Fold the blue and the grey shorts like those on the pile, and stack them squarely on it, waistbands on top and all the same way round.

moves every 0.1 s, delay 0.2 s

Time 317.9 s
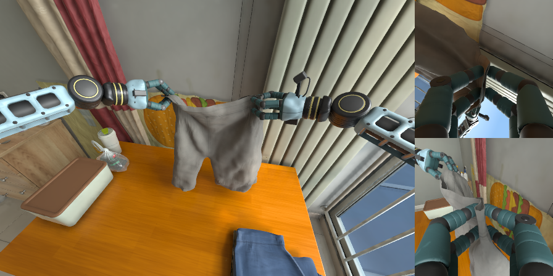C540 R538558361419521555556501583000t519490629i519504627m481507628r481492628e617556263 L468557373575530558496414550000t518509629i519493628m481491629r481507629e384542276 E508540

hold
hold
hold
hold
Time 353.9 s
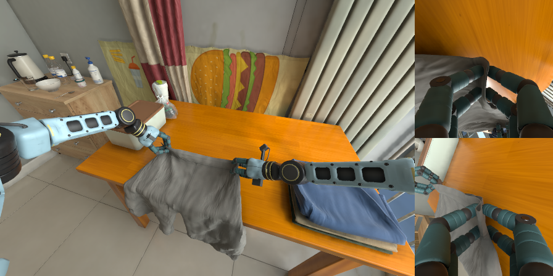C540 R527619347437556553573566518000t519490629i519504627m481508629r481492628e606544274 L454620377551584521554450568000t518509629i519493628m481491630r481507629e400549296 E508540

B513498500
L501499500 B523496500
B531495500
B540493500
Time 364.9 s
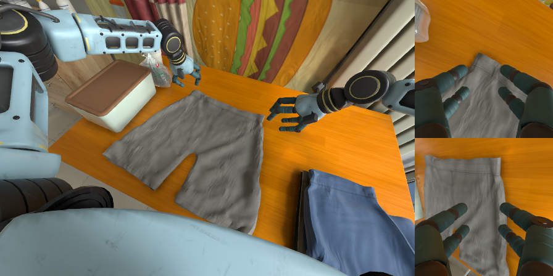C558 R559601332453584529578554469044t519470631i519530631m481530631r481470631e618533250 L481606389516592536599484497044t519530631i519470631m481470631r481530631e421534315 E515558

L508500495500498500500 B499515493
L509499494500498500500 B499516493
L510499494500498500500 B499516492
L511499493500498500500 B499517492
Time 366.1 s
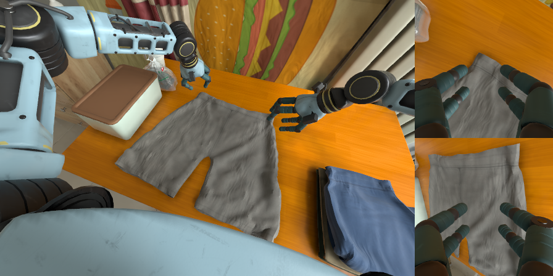C558 R559601332453584529578554469044t519470631i519530631m481530631r481470631e618533250 L490606384514592537599484503044t519530631i519470631m481470631r481530631e426532317 E515558

L510499495500498499500 B499517492
L511499494500498499500 B499516492
L510499495500498500500 B499516492
L510499495500498500500 B499515493
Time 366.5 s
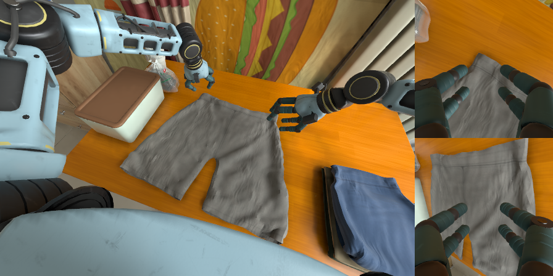C558 R559601332453584529578554469044t519470631i519530631m481530631r481470631e618533251 L494606383513592537599484506044t519530631i519470631m481470631r481530631e429531317 E515558

L509499495500498500500 B499515494
L509500496 B499514494
L508499496500498500500 B499513494
L507499496 B499512494
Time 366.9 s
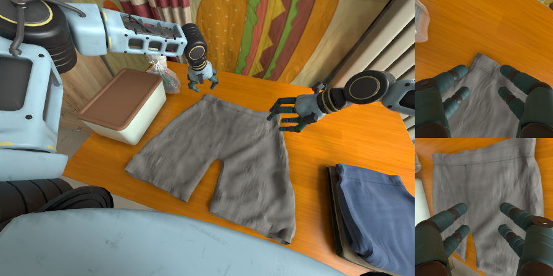C558 R559601332453584529578554469044t519470631i519530631m481530631r481470631e618533251 L497606382512592538598484508044t519530631i519470631m481470631r481530631e431531318 E515558

L507499496 B499511495
L506499496500499500500 B499510496
L505500497 B499508496
L505500497 B499507496
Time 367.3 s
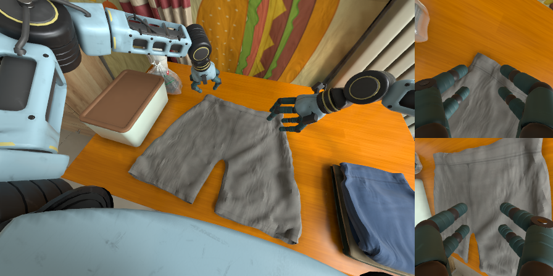C558 R559601332453584529578554469044t519470631i519530631m481530631r481470631e618533251 L500606381511592538598484509044t519530631i519470631m481470631r481530631e433530318 E515558

L504499498500499500500 B500506497
L504499498 B500505498
hold
B500502499
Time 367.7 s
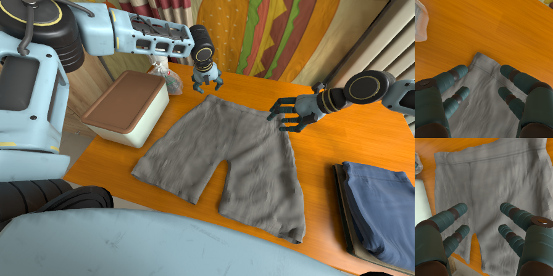C558 R559601332453584529578554469044t519470631i519530631m481530631r481470631e618533251 L501606380511592538598484510044t519530631i519470631m481470631r481530631e435531318 E515558

hold
hold
hold
E496500
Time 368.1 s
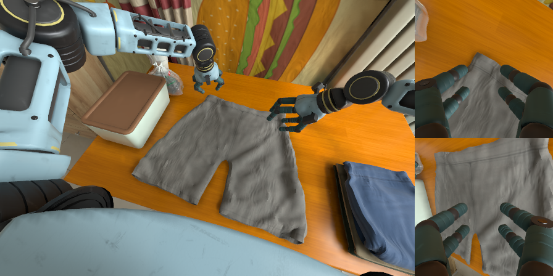C558 R559601332453584529578554469044t519470631i519530631m481530631r481470631e618533251 L502606380511592538598484511044t519530631i519470631m481470631r481530631e435531319 E515558

E478500
E454500
E438500
E444500
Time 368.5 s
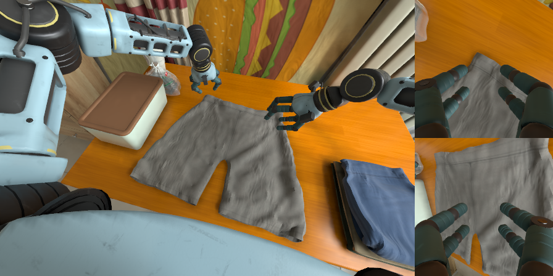C558 R555601334452584527579554473044t519470631i519530631m481530631r481470631e617533255 L496606380509592538598484515044t519530631i519470631m481470631r481530631e432530316 E513558

hold
hold
hold
hold
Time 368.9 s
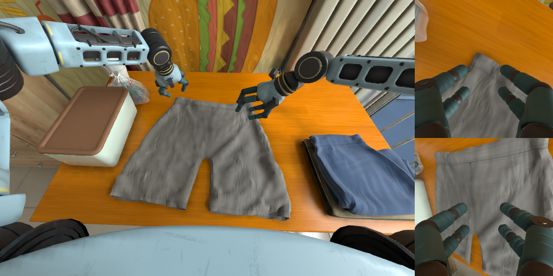C558 R533601344448584517583554490044t519470631i519530631m481530631r481470631e610533279 L466606376501592539592484535044t519530631i519470631m481470631r481530631e416530300 E501558

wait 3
R500501493503493499500t500497500i500503500m500503500r500497500 L500501502501503501500
R500502488506486498500t500494500i500506500m500506500r500494500 L500503506502506502500
R500504483508480497500t500495500r500495500 L500505509502508503500
R500505482509478496500t500495500i500505500m500505500r500495500 L500505510503509504500
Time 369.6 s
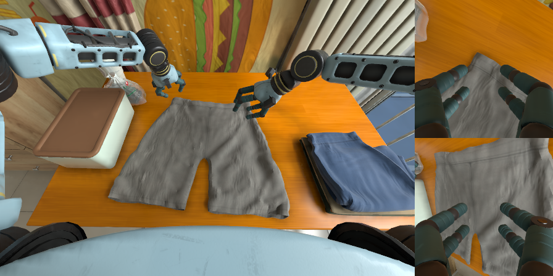C558 R531601344447584516584554492045t519469631i519530631m481530631r481469631e610533281 L464606376501592539592484535044t519530631i519470631m481470631r481530631e415531299 E500558

R500505481509478496500i500504500m500504500r500496500 L499505510503509504500
R500505481509477496500t500495500i500506500m500506500r500494500 L499505510503510504500
R499505480509477496500 L499505510503510504500
R500506480509477496500t500495500i500506500m500506500r500495500 L500505509503510504500
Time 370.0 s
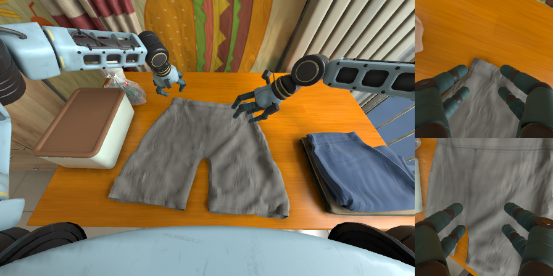C558 R532603339448584512585551515057t519463631i519536631m481536631r481464631e612535279 L464608379501591542596487526044t519530631i519470631m481470631r481530631e417532300 E500558

R500506480508477496500t500496500r500496500e502502498 L500505509503509504500
R500505481508477496500t500495500i500506500m500505500r500494500 L500504508503509504500
R500505481509477496500t500496500i500504500m500504500 L500504507503509504500
R500506481509477496500t500495500i500505500m500506500r500494500 L499503506503510504500
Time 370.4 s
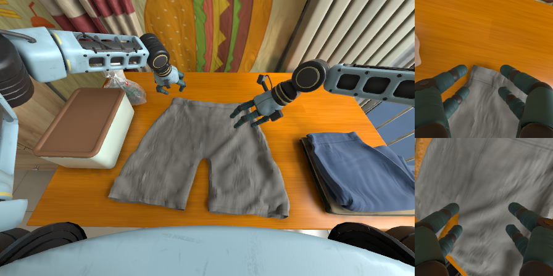C558 R532605333449585508580545540069t519458631i519542631m481542631r481458631e613537278 L464609382502590544598490516044t519530631i519470631m481470631r481530631e418534301 E500558

R500506480509477496500 L499503505503510504500
R500506480509477496500t500495500i500506500m500506500r500495500 L499502505504510504500
R500506480509477496500m500504500 L500502504504510503500
R500507480509477496500t500495500i500506500m500505500r500495500 L500501503503509503500
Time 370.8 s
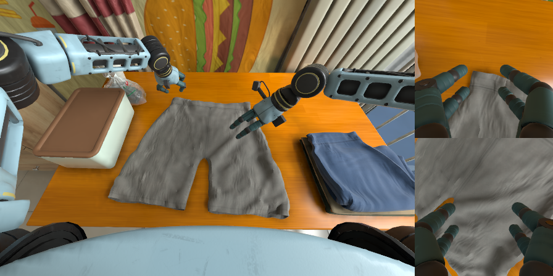C558 R532606327451587503569536563079t519452631i519547631m481548631r481452631e614537277 L464611385502589546600495505044t519530631i519470631m481470631r481530631e419536301 E500558

R501508478509478496500r500496500e502500497 L500501501502508503500
R501509475508478496500t500495500i500505500m500505500r500495500 L499500500502507503500
R502510471508479496500r500496500
R502511467507480497500t500495500i500504500m500505500r500495500
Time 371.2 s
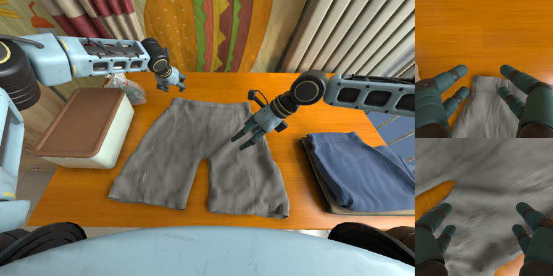C558 R532609321454589500552526581090t519447631i519553632m481553631r481447631e615538275 L464611386504587549600498495044t519530631i519470631m481470631r481530631e418537302 E500558

R502512465507481497500
R502513463507482497500t500496500i500505500m500505500r500495500e509513488
R502514463507482497500
R502514464507482497500t500496500i500505500m500505500r500495500
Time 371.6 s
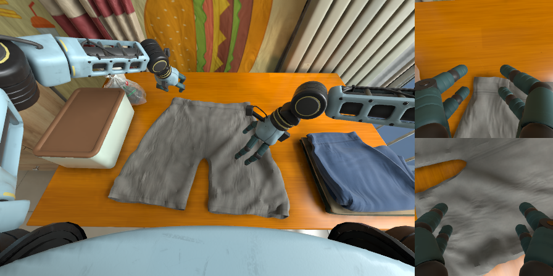C558 R533612312458591499534517592100t519441631i519558632m481558631r481442631e617539273 L464611386504587550600500491044t519530631i519470631m481470631r481530631e418537301 E500558

R502515465507480497500
R502515468508479496500t500496500i500504500m500504500r500496500e506513492
R502516474508479496500t500497500r500497500
R503517481507481496500
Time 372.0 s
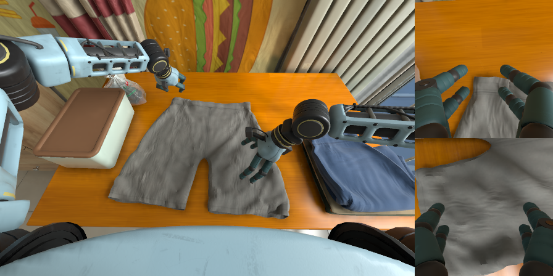C558 R534617301461592498516509598110t519437631i519563631m481563631r481437631e620543269 L464611386504587550600500491044t519530631i519470631m481470631r481530631e418537301 E500558

R508521488505487498500
R515523494e507514488
R524519498e511513476
R532512500e513511467
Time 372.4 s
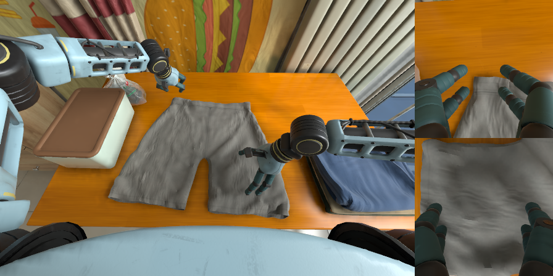C558 R535622294465594498495501600112t519434631i519566631m481566631r481434631e621547267 L464612386504587550600500491044t519530631i519470631m481470631r481530631e418537302 E500558

R537505501
R538501501
R538500502
R538500502500500499500
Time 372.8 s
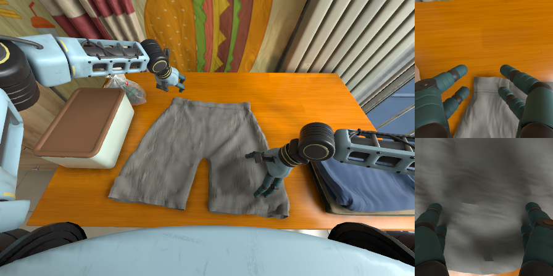C558 R543627294465594498493500600112t519434631i519566631m481566631r481434631e624550258 L464611386504587550600500491044t519530631i519470631m481470631r481530631e418537301 E500558

R538500503
R537498503t500501500i500499500m500499500r500501500
R532493503t500505501i500493502m500493502r500507502
R526486503t500503500i500497500m500497500r500503500
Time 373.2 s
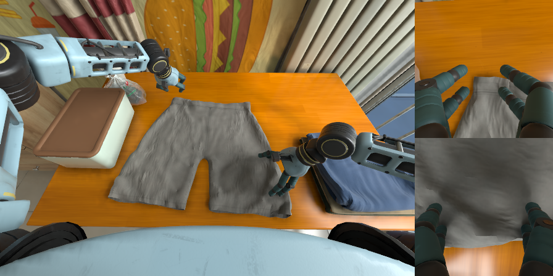C558 R555627295465594498493500600112t519434631i519566631m481566631r481434631e627552246 L464611386505587550600500491044t519530631i519470631m481470631r481530631e418537302 E500558

R517477503t500506502i500490503m500490503r500510503
R509470503t500502499i500499499m500498499r500502499
R499470503t500503500i500495501m500495501r500506501
R492473504t500510502i500485503m500484503r500516503
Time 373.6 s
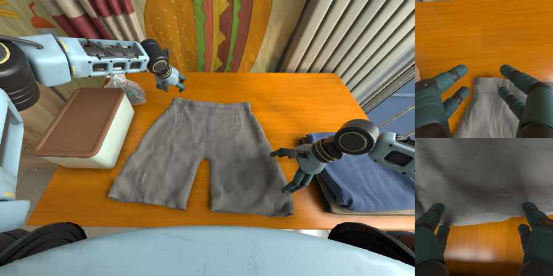C558 R564624296465594498493500600106t519438632i519561633m481561632r481439632e627553238 L464611386504587550600500491044t519530631i519470631m481470631r481530631e418537302 E500558

R483476506t500502499i500500498m500499498r500501498
R477478506t500501499r500498498
R471479507t500499498i500506497m500505497r500495497
R469479507t500503499i500500498m500499498r500501498
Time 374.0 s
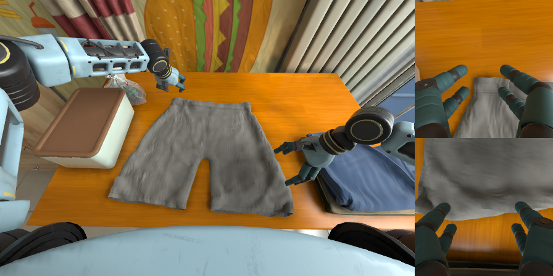C558 R564615298466594498493500600089t519446633i519551634m481551634r481449634e627553238 L464611386504587550600500491044t519530631i519470631m481470631r481530631e418537302 E500558

R467480508i500497499r500502499
R468482507t500502500i500497500m500497500r500503500
R476487505i500498500m500499500r500501500
hold
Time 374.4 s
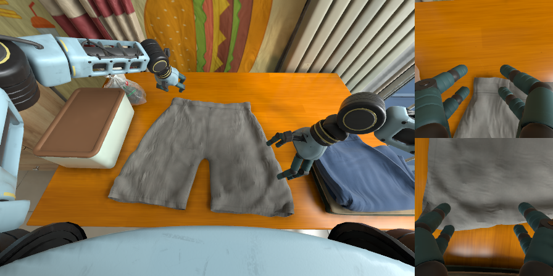C558 R555609300466594498493500600092t519447631i519555631m481553631r481446631e627550247 L464611386504587550600500491044t519530631i519470631m481470631r481530631e418537302 E500558

Rm500501500
hold
hold
hold
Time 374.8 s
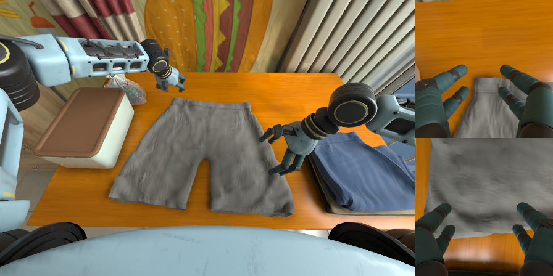C558 R549606302466594498493500600090t519447631i519553631m481553631r481447631e626548253 L464611386504587550600500491044t519530631i519470631m481470631r481530631e418537301 E500558

hold
hold
R499500500 L500499500
hold
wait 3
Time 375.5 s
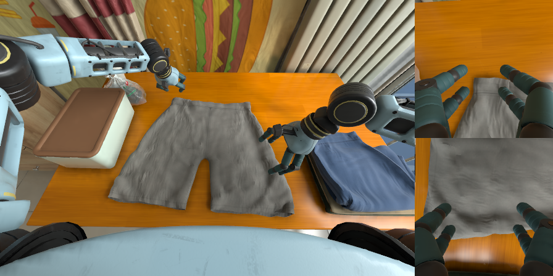C558 R549606302466594498493500600090t519447631i519553631m481553631r481448631e626548254 L464611387504587550600500491044t519530631i519470631m481470631r481530631e418537302 E500558

hold
B500501499
L501500499 B500503499
L502500499 B500505498
L502500499500499500500 B499507497
L503499499e507498502 B499508496
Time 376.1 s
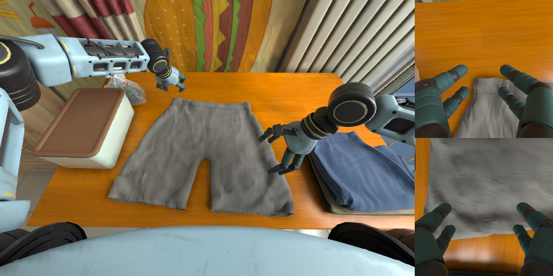C558 R549606302466594498493500600090t519447631i519553631m481553631r481448631e625548254 L464611387504587550600500491044t519530631i519470631m481470631r481530631e418537302 E500558

L505499498 B499510496
L507499498500499500500 B499511495
L508500499 B499513495
L508499499500498500500 B499514494
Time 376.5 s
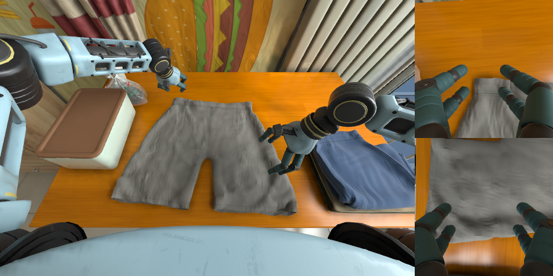C558 R549606302466594498493500600090t519447631i519553631m481553631r481448631e625548254 L465611387504587550600500492044t519530631i519470631m481470631r481530631e419536302 E500558

L509499498 B499516494
L510499498500498500500 B499516493
L510499498501498499500 B499517493
L511500499500498499500 B499517492
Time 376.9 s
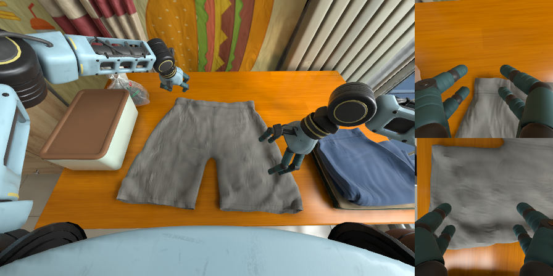C558 R549606302466594498493500600090t519447631i519553631m481553631r481448631e625548254 L468611386503587550600500493044t519530631i519470631m481470631r481530631e422536303 E500558

L511500499500498500500 B499517492
L510500499500498500500 B499517492
L510499499500498500500 B499517493
L510499499500498500500 B499517493
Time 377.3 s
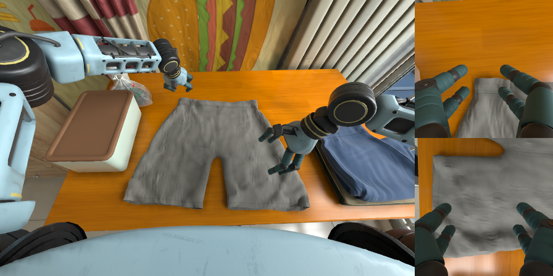C558 R549606302466594498493500600090t519447631i519553631m481553631r481448631e626548254 L472611386502587550600500495044t519530631i519470631m481470631r481530631e424536303 E500558

L510499499 B499516494
L509499499501498500500 B499515494
L509499499 B499513494
L508499499 B499512494
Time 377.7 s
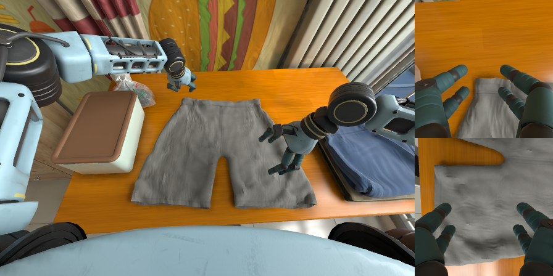C558 R549606302466594498493500600090t519447631i519553631m481553631r481448631e626548254 L475611386501587550600500498044t519530631i519470631m481470631r481530631e427537304 E500558

L507499499500499500500 B499510495
L506499499500499500500 B499509497
L505499499 B499507497
L504499499 B500506498
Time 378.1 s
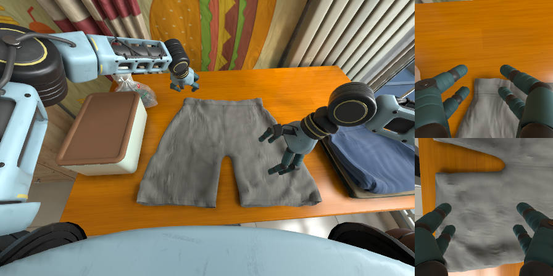C558 R549606302466594498493500600090t519447631i519553631m481553631r481447631e626548254 L478611386500586550600500499044t519530631i519470631m481470631r481530631e429537305 E500558

hold
hold
hold
hold
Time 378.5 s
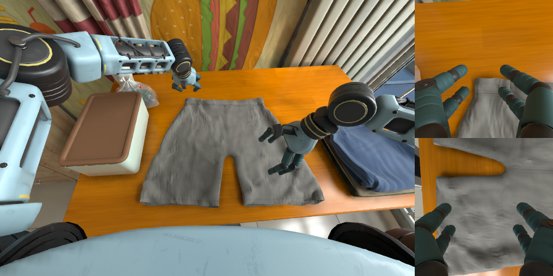C558 R549606302466594498493500600090t519447631i519553631m481553631r481448631e626548254 L479611386500587550600500500044t519530631i519470631m481470631r481530631e431537305 E500558

hold
hold
R482496493m500499500r500501500
R464492488500501501500t500505500i500492501m500492501r500508501
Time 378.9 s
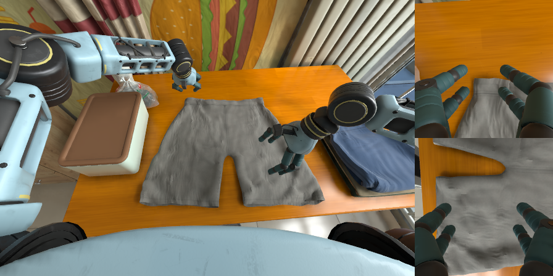C558 R549606302466594498493500600090t519447631i519553631m481553631r481448631e625548254 L479611386500587550600500500044t519530631i519470631m481470631r481530631e431537305 E500558

R449489482500501502500t500504500i500495500m500495500r500504500
R442489480t500506501i500491501m500491501r500509501
R441490480500501503500t500514500i500479499m500479499r500521499
R440492480500502503500t500504500i500496500m500496500r500504500e471482551
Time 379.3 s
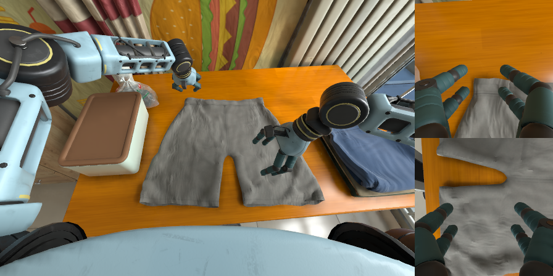C558 R541604300465594498494500600082t519451631i519549632m481549631r481452631e624546259 L479611386500587550600500500044t519530631i519470631m481470631r481530631e431537305 E500558

R440493480t500499499m500500499r500499499
R440494480500502503500t500500499i500503499m500503499r500496499
R439495480m500501500
R439496481500502503500t500505500i500496500m500497500r500503500
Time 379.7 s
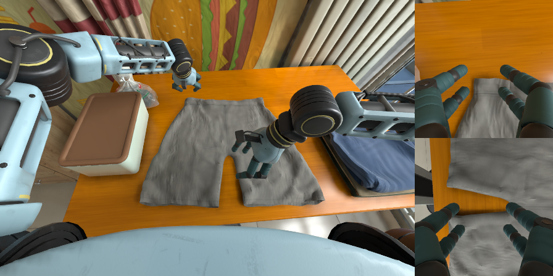C558 R523602294463593499495500600067t519457631i519540632m481540631r481461631e616541275 L479611386500587550600500500044t519530631i519470631m481470631r481530631e431537305 E500558

R440498482i500495500m500494500r500506500e444487545
R440499482500502504500t500509500i500486499m500485499r500515499e441490539
R440500482t500504500i500494500m500494500r500506500e439493535
R439502482500502503500t500511499i500485498m500486498r500514498e435495530
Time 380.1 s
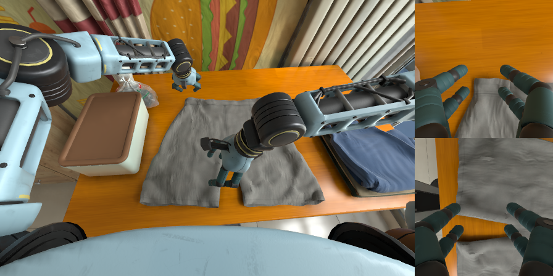C558 R505600289462592499497500600062t519461631i519538631m481538631r481462631e600536291 L479611386500587550600500500044t519530631i519470631m481470631r481530631e431537305 E500558

R439504483t500499500i500503500m500504500r500496500e431497525
R439507484500502502500t500500501i500504500m500504500r500496500
R439510485t500497501i500506501m500506501r500494501
R439513485500502502500t500501500i500501501m500501501r500499501
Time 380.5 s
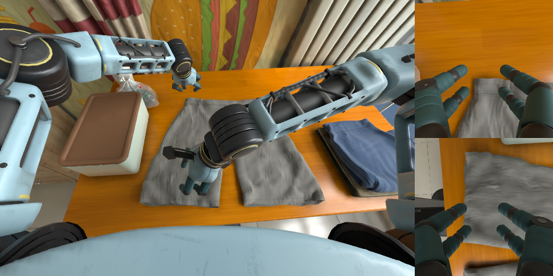C558 R486601284460592500499500600042t519469631i519527630m481527630r481473630e580533301 L479611386500587550600500500044t519530631i519470631m481470631r481530631e431537305 E500558

R440515486
R440517487500502502500t500501500e437512500
R441519488500502502500t500505499i500492499m500492499r500508499
R445520489t500501500i500499500m500499500r500501500
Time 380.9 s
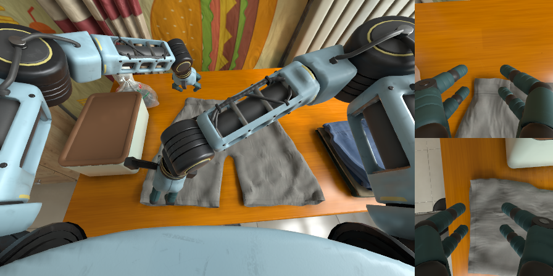C558 R468605280460591500501500600048t519467631i519532631m481532631r481468631e559536305 L479611386500587550600500500044t519530631i519470631m481470631r481530631e431537305 E500558

R460515492t500506499i500491498m500491498r500509498
Rt500500501i500502500m500502500r500498500
R491503498t500499500
hold
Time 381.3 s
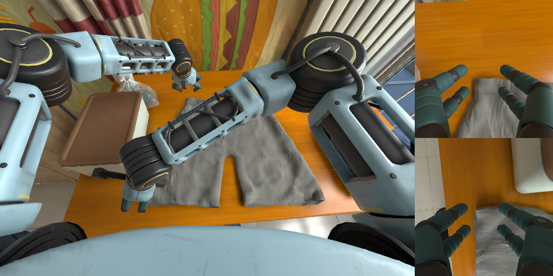C558 R451611276459591500502501600041t519471631i519528631m481528631r481472631e542540303 L479611386500587550600500500044t519530631i519470631m481470631r481530631e431537305 E500558

Rt500499500
hold
L500500499
R502506499 L500506499
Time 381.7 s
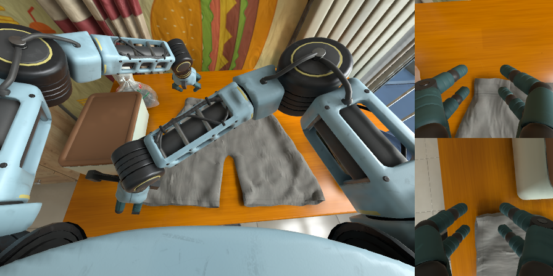C558 R448612276458591501502500600044t519470631i519530631m481530631r481470631e539541303 L479611386500587550600500500044t519530631i519470631m481470631r481530631e431537305 E500558

R503512499 L500512499
R504518499 L500518499
R504520498500501501500 L500520498
R504521498 L500521498500501500500
R504522498e498508500 L499521498e499519502
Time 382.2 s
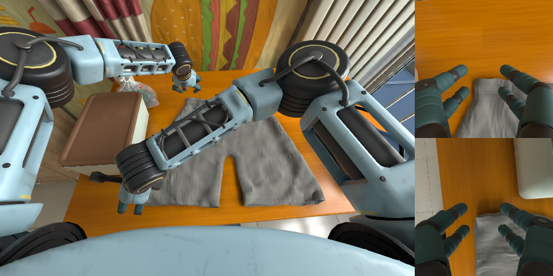C558 R449614276458591501502500600044t519470631i519530631m481530631r481470631e539542303 L479614386500587550600500500044t519530631i519470631m481470631r481530631e432539305 E500558

R503521498 L499521499
R503522499501500500500 L499521499
R502521499 L499521499
R502520499 L500521498
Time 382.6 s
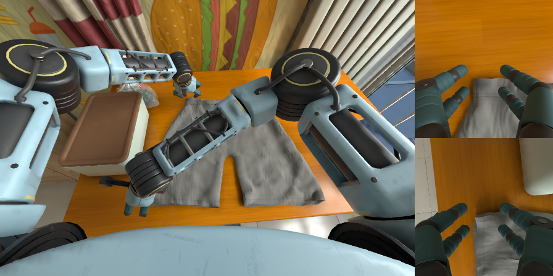C558 R450621276457590501503500600044t519470631i519530631m481530631r481470631e539545303 L479621386501587550600500499044t519530631i519470631m481470631r481530631e431544306 E500558

R501515499 L501515499
R501508499
hold
hold
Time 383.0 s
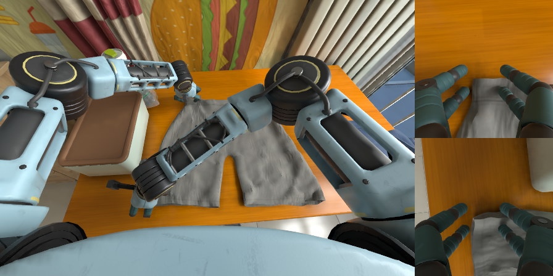C558 R450627276457590502503500600044t519470631i519530631m481530631r481470631e538548303 L479627386501587550600500499044t519530631i519470631m481470631r481530631e432548306 E500558

hold
R501502499t500503500i500496500m500496500r500503500 L500502499t500498500i500504500m500504500r500497500
R501503499t500507498i500489498m500489498r500511498 L500503499t500493499i500511498m500511498r500490498
Rt500515496i500478494m500478494r500522494 Lt500497499i500505499m500505499r500495499
Rt500521493i500469487m500467488r500533488 Lt500488498i500517496m500517496r500482496
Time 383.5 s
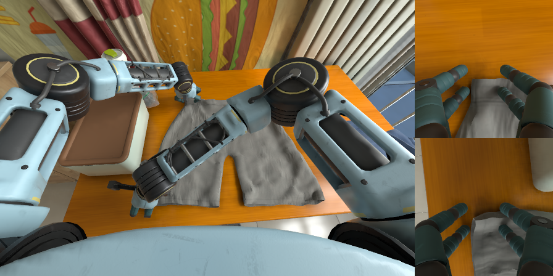C558 R450628276457590502503499600043t519470631i519529631m481530631r481470631e538548303 L479628387501587550600499499043t519530631i519470631m481471631r481529631e432548306 E500558

Rt500497502i500506502m500503502r500495502 L499502499t500501501i500498501m500497501r500501501
Rt500489504m500515505 Lr500503502
Rm500522506r500479506 Li500492502m500490502r500508503
Rt500495501m500519504r500485503 Lm500492502r500508503
